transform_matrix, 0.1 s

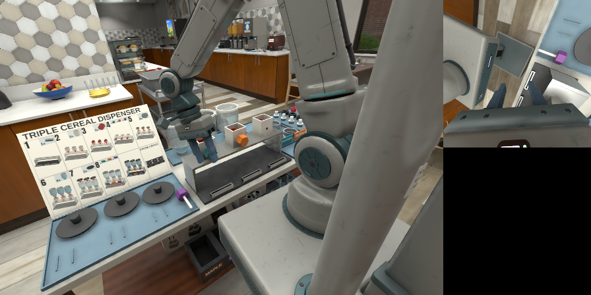R 321 168 183, -29 -14 -95, 83 46 -33, 47. Base. Camera -144 337 502, 78 -37 -50, -46 -88 -7
matrix: -0.480 0.827 -0.293 0.321 0.877 0.458 -0.145 0.168 0.014 -0.326 -0.945 0.183; gripper: 0.047
base: 0.000 0.000 0.000

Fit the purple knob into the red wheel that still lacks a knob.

matrix: -0.721 0.640 -0.265 0.334 0.693 0.672 -0.262 0.195 0.011 -0.372 -0.928 0.179
